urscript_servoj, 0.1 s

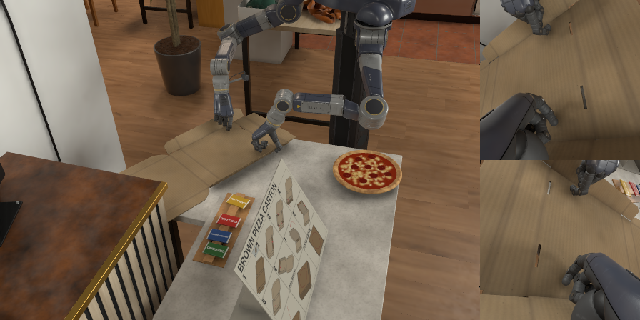R joints 50 62 -91 90 66 -66 -28, 487 -166 13, 0 -27 -96, 41 88 -25, 37, tips 16 9 114, 15 79 113, 6 44 74, -10 40 66, -21 39 59. L joints 39 60 -89 90 59 -67 -16, 485 100 13, 0 27 -96, -44 87 24, 35, tips 16 -11 113, 15 -78 113, 6 -44 74, -10 -41 66, -21 -39 60. Torso joints 519. Base. Camera 1433 1200 1121, -47 -63 -62, -78 63 -5
servoj([0.8683, 1.0849, -1.5927, 1.5768, 1.1584, -1.1486, -0.4805]) # right
rq_move(157) # right
set_thumb([0.016, 0.009, 0.114]) # right
set_index([0.015, 0.079, 0.113]) # right
set_middle([0.006, 0.044, 0.074]) # right
set_ring([-0.010, 0.040, 0.066]) # right
set_little([-0.021, 0.039, 0.059]) # right
servoj([0.6875, 1.0463, -1.5557, 1.5769, 1.0300, -1.1710, -0.2747]) # left
rq_move(161) # left
set_thumb([0.016, -0.011, 0.113]) # left
set_index([0.015, -0.078, 0.113]) # left
set_middle([0.006, -0.044, 0.074]) # left
set_ring([-0.010, -0.041, 0.066]) # left
set_little([-0.021, -0.039, 0.060]) # left
set_torso([0.519])
set_base([0.000, 0.000, 0.0000])

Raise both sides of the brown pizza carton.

servoj([0.7868, 1.1163, -1.6037, 1.5938, 1.0821, -1.1863, -0.3488]) # right
set_thumb([0.016, 0.012, 0.113]) # right
set_index([0.015, 0.085, 0.115]) # right
servoj([0.5833, 1.0814, -1.5506, 1.5573, 0.9845, -1.2322, -0.1729]) # left
rq_move(156) # left
set_thumb([0.015, -0.012, 0.113]) # left
set_index([0.015, -0.084, 0.115]) # left
set_base([0.000, 0.000, -0.0002])
